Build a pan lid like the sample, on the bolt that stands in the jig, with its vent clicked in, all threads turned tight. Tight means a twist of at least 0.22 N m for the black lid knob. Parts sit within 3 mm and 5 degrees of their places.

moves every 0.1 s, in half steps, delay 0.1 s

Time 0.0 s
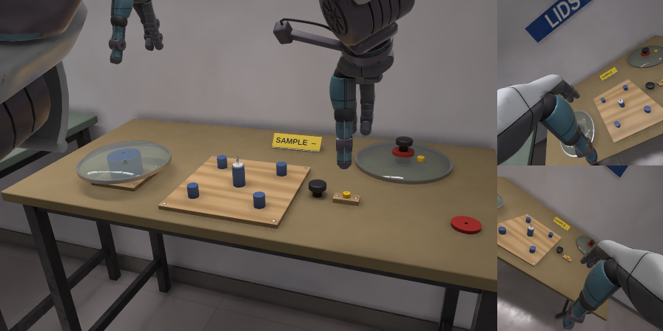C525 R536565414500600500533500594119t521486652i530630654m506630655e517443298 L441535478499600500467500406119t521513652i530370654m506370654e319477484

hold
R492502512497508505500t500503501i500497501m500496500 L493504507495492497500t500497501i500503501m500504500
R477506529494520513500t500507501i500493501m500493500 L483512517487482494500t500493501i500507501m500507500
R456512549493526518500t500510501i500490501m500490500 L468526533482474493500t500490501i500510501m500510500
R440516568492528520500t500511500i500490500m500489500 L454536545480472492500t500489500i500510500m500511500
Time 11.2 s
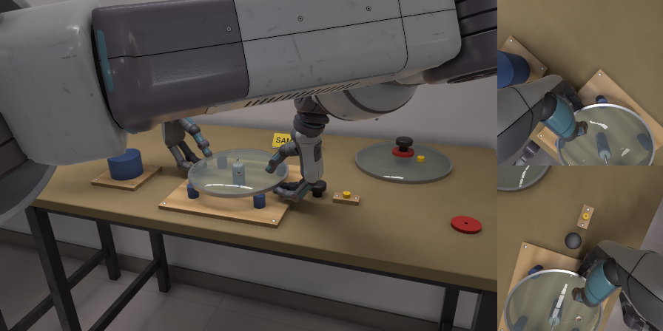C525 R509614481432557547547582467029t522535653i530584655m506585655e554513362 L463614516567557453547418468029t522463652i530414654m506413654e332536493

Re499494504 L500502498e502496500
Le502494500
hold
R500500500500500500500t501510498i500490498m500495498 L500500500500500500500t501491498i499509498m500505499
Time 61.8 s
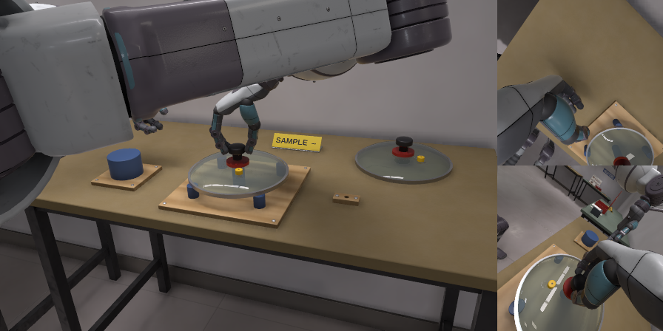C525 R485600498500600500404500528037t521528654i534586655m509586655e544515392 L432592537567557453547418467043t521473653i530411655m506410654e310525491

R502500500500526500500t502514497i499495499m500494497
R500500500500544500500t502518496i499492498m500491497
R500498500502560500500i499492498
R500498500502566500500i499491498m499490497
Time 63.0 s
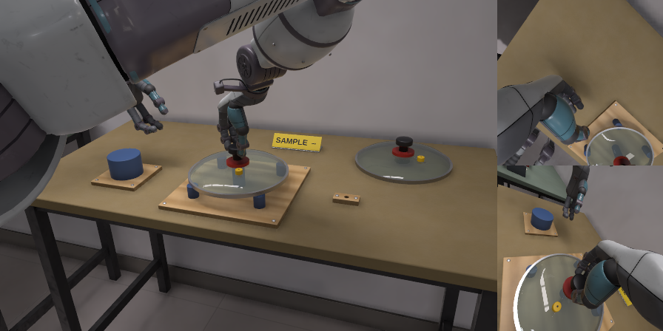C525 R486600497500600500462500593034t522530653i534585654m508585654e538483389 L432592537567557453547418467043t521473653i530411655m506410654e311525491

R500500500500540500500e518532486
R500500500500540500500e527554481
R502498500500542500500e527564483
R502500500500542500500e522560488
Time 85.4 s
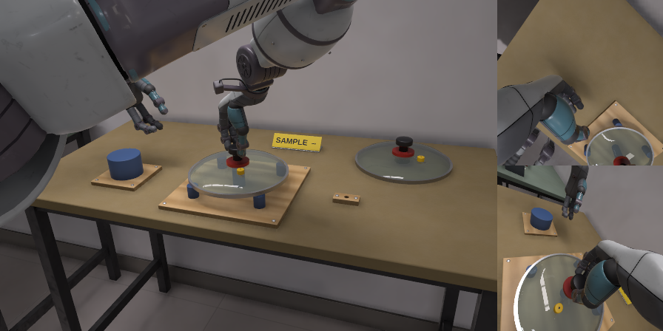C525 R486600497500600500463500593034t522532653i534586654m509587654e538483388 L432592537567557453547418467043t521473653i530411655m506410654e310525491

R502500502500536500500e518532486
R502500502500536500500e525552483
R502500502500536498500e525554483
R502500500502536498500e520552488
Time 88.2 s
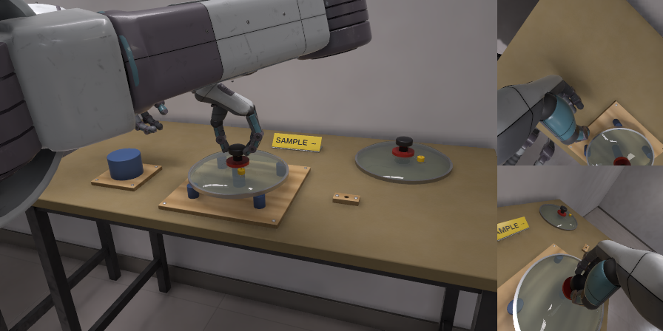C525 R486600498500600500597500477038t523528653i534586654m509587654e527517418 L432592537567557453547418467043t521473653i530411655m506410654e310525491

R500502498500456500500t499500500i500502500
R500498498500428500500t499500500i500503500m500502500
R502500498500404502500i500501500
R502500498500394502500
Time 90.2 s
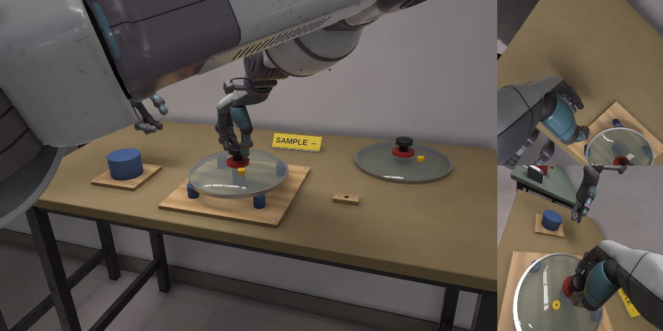C525 R486600498501600500439500579042t521527653i534589654m509590654e545500384 L432592537567557453547418467043t521473653i530411655m506410654e310525491

R500500498500452502500
R500500500500440500500
R500500500500434500500t500499501
R500502502500438500500
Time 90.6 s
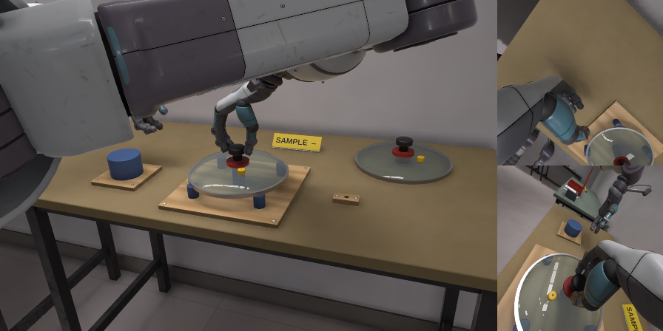C525 R486600497500600501412500547043t521526653i534589654m509590654e546512387 L432592537567557453547418467043t521473653i530411655m506410654e310525491

R500502502500444500500
R498500500498462500500
R498500500498484500500
hold
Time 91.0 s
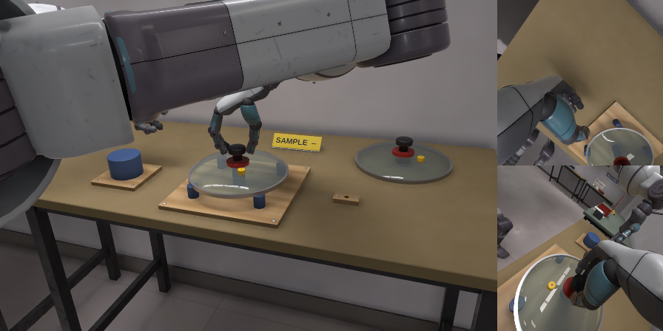C525 R486600498499600500402499521043t521526653i534589654m509590654e543516393 L432592537567557453547418467043t521473653i530411655m506410654e310525491

hold
hold
R500502500500502498500t500502500i500501501
R500502502500506498500t500505500i500497501m500496501
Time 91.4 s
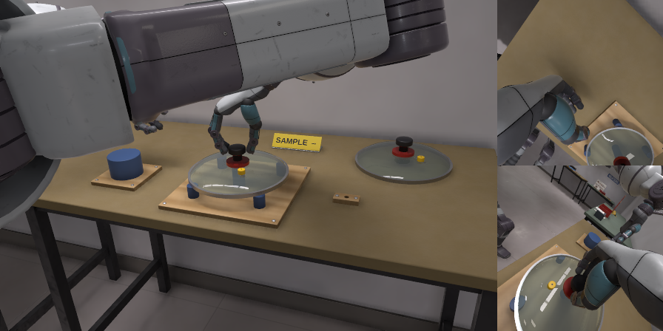C525 R486600497500600500402500521043t521526653i534590654m509590654e543516393 L432592537567557453547418467043t521473653i530411655m506410654e310525491

R500502502500508500500t500506500i500496500m500495500
R500500500500510500500t500505500i500494500m500495500
R500500498500518500500t500501500i500499500m500499500
R500500500500528500500t501507498i499496499m500496498
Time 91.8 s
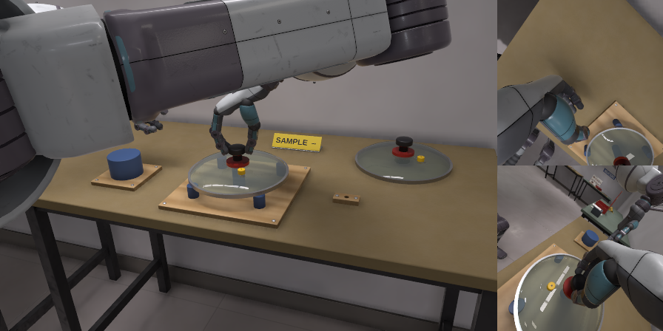C525 R486600498500600500406500533037t520529654i534586655m509587655e544515391 L432592537567557453547418467043t521473653i530411655m506410654e310525491

R502500500500546500500t502514497i499494499m500493498
R502500500500562500500t503519495i499491498m499491497
R502498500502568500500
R500500500502558500500i499490498m499491497
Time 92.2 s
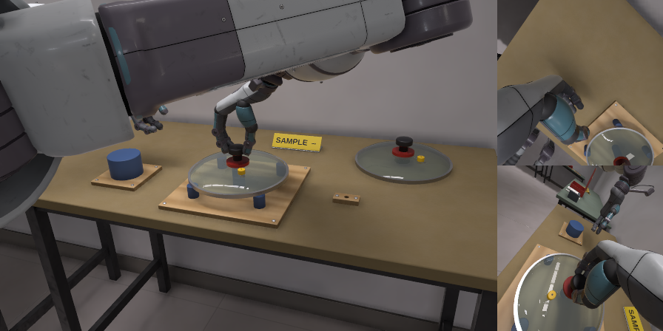C525 R486600498500600499425500566034t521531653i534586655m509586654e546507385 L432592537567557453547418467043t521473653i530411655m506410654e310525491

R500500500502544500500t502517496
R500498500500536500500
R500498502500534500500
R498500502500534498500
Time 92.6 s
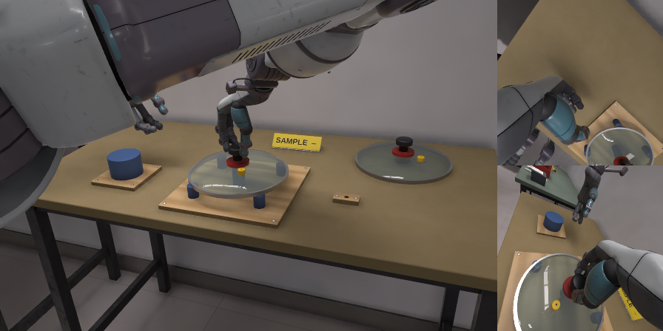C525 R486600498499600500448500585034t521531653i535585655m508585654e544495385 L432592537567557453547418467043t521473653i530411655m506410654e310525491

R500498500500534498500
R500500500500536498500e473442517
R500500500500536500500e494486501
R500500500500536500500e516528487
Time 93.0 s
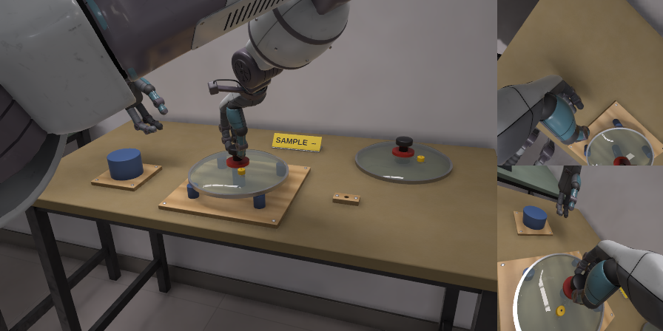C525 R486601497500600500471500596034t521531653i535585655m508585654e539485388 L432592537567557453547418467043t521473653i530411655m506410654e310525491

R500500500500536500500e523546483
R500500500500536500500e523550483
R500500500500536498500e520552488
R500500500500550498500e518566497
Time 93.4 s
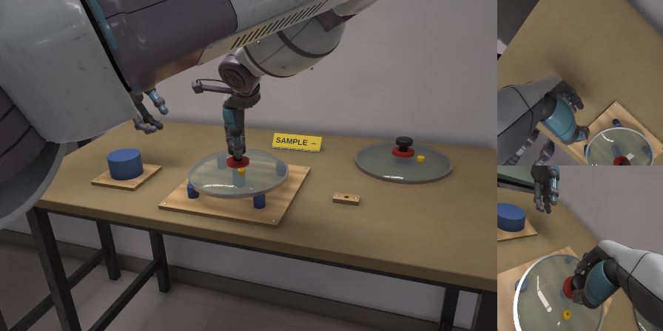C525 R486600497500600500497500600034t521531653i535585655m508585654e544495385 L432592537567557453547418467043t521473653i530411655m506410654e310525491

R502500500500572500500e505556517
R502500500500588500500e487534547
R500500502500598498500
R498500502500606498500
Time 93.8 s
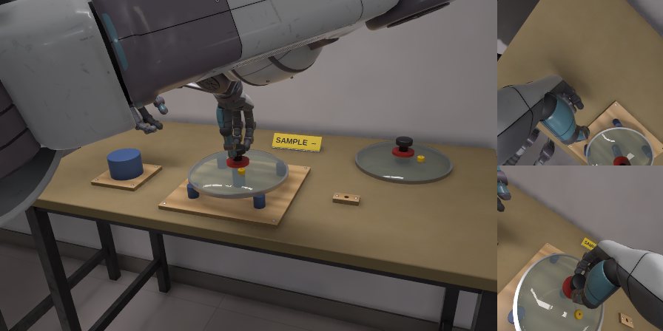C525 R486600498499600500556501583034t522531653i535585655m508584654e542503393 L432591537567557453547418467043t521473653i530411655m506410654e311524491

R498500500498608498500
R500500500497608496500i498491497m501494498e441510597
R500502500497610496500
R500500500496604499500e449544577
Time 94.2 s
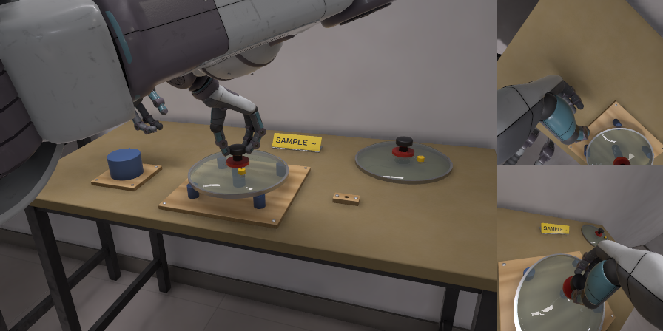C525 R486600498499600501599501517034t521530653i535585654m509584654e530506412 L432592537567557453547418467043t521473653i530411655m506410654e310525491

R500500502496582499500e472576548
R502502500496556499500e488588525
R502502498498528498500e494558511
hold
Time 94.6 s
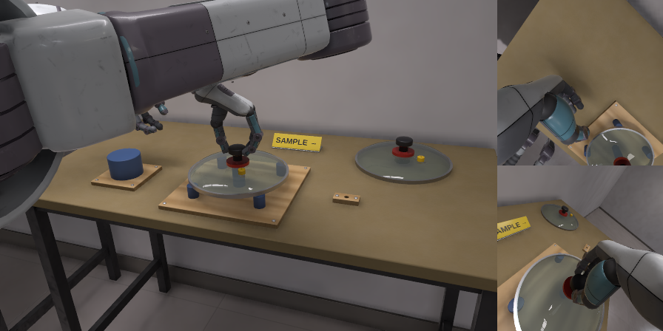C525 R486600498500600500596500473034t521530653i535585654m509585654e526520418 L432592537567557453547418467043t521473653i530411655m506410654e310525491

hold
R502500500498500500500
hold
hold
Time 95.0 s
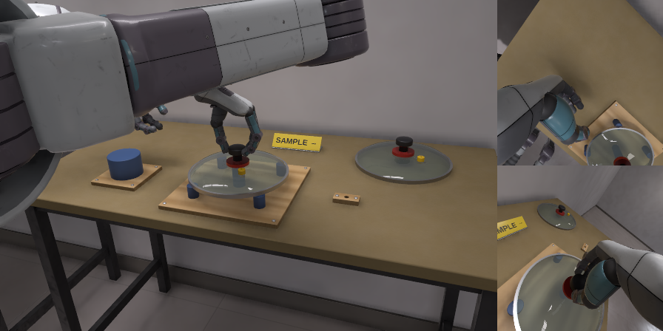C525 R486600498500600500596500472034t521530653i535585654m509585654e526521418 L432592537567557453547418467043t521473653i530411655m506410654e310525491

R500500500500500500500
hold
R502500500
hold
Rt502514497i498493499m500495499
R502500500500496500500t501505500i499498500m500498500
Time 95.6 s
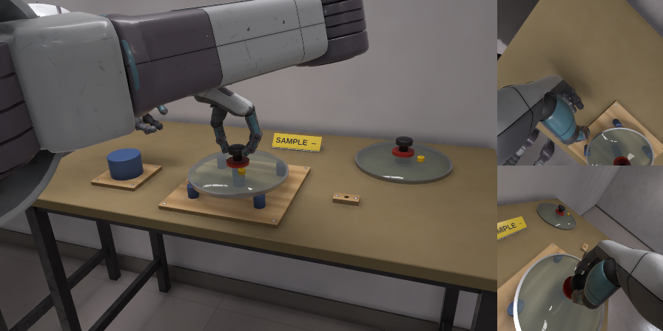C525 R485600498500600500596500472034t521530653i534585654m509585654e526521418 L432592537567557453547418467043t521473653i530411655m506410654e310525491

R504500497500492500500t500499500i500501500m500501500e503486495
R502502498498490502500e503478495
R502502500498488502500i500501500m500502500e498472500
R500502500500474500500t500501500i500502500e499454496
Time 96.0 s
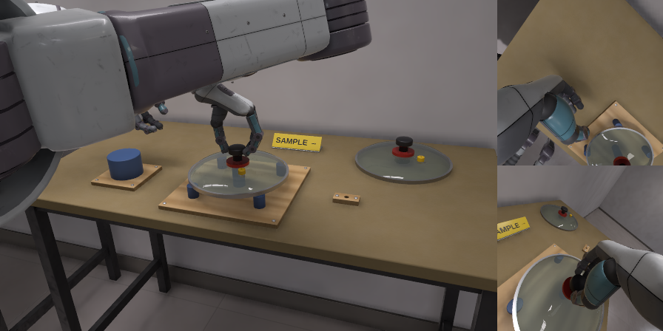C525 R486600498500600500598500478038t521527654i534586654m509586654e527517418 L432592537567557453547418467043t521473653i530411655m506410654e311525491

R500500500500456500500t499499500i500503500m500503500
R500500498500430502500
R502500498500406502500t499499499
R502500498500394502500
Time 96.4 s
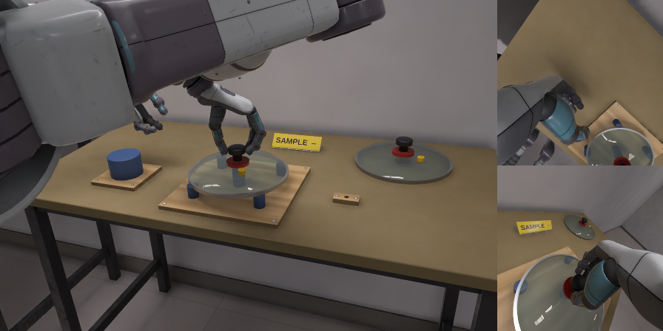C525 R486600498501600500597499526042t521526653i534589654m509588654e532509410 L432592537567557453547418467043t521473653i530411655m506410654e310525491

R502500498500392502500
R500500498500392502500e558494399
R500500498500392502500
R502500500501398504500t501500500m500501500
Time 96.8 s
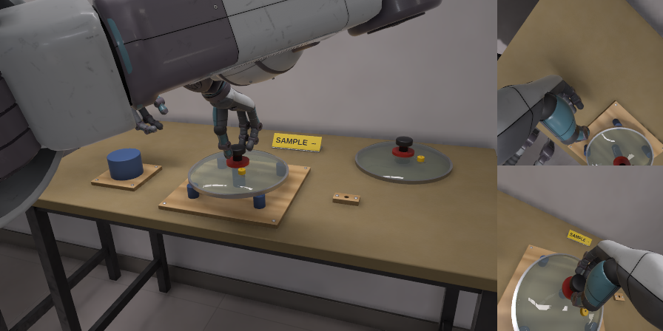C525 R486601498501600499549500587043t521526653i534589654m509589654e543506392 L432592537567557453547418467043t521473653i530411655m506410654e310526491

R502496502503406504500
R500500500503422504500i499501500e511470459
R498500500503440504500e495450487
R498498500501452504500e484436503
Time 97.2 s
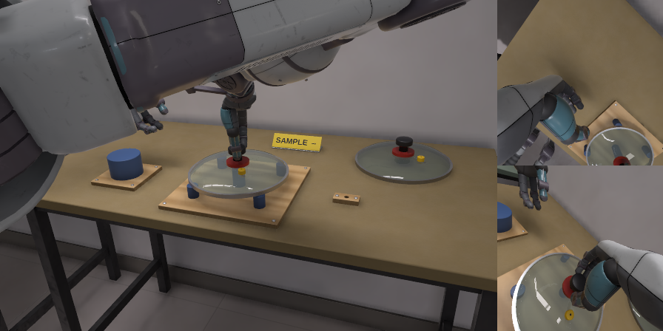C525 R486601497501600500494500600043t521526653i534589654m509589654e545500384 L432592536567557453547418467043t521473653i530411655m506410654e310525491

R500496502500454502500e480438512
R502502500500456502500e480450514
R502496502500458502500
R502500502500462502500
